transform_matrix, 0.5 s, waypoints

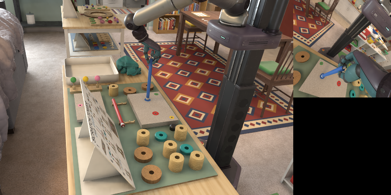R 453 -66 279, 0 0 -100, -100 7 0, 10, tips 13 34 124, 24 58 125, 6 58 125, -10 43 56, -22 42 51. Base. Camera 881 1063 773, -30 -81 -51, -95 31 8
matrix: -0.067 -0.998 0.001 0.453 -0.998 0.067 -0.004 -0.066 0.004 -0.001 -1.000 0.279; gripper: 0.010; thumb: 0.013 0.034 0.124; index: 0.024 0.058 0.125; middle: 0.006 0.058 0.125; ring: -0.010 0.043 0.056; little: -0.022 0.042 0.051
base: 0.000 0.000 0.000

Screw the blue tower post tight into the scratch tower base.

matrix: -0.171 -0.985 -0.003 0.453 -0.985 0.171 0.003 -0.066 -0.003 0.004 -1.000 0.279; gripper: 0.017; thumb: 0.014 0.028 0.124; index: 0.024 0.063 0.125; middle: 0.007 0.062 0.125; ring: -0.010 0.044 0.055; little: -0.021 0.040 0.051
